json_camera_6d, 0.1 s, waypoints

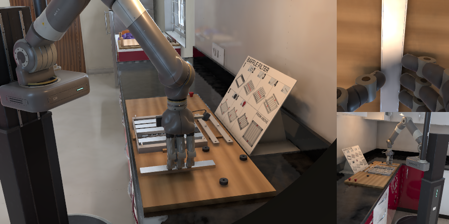R 31 150 1088, 3 93 36, 17 35 -92, 20, tips 0 -23 176, 30 21 178, 0 21 178, -30 21 178. Base. Camera 586, -3 -93 -36
{"arm": {"position": [0.031, 0.150, 1.088], "rotation": [0.985, -0.085, 0.148, 0.169, 0.350, -0.921], "gripper": 0.020, "thumb": [0.000, -0.023, 0.176], "index": [0.030, 0.021, 0.178], "middle": [0.000, 0.021, 0.178], "ring": [-0.030, 0.021, 0.178]}, "base": [0.000, 0.000, 0.000]}

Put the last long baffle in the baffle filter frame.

{"arm": {"position": [0.031, 0.155, 1.090], "rotation": [0.985, -0.088, 0.147, 0.169, 0.347, -0.923], "gripper": 0.020, "thumb": [0.000, -0.022, 0.176], "index": [0.030, 0.020, 0.178], "middle": [0.000, 0.020, 0.178], "ring": [-0.030, 0.021, 0.178]}, "base": [0.001, 0.000, 0.000]}
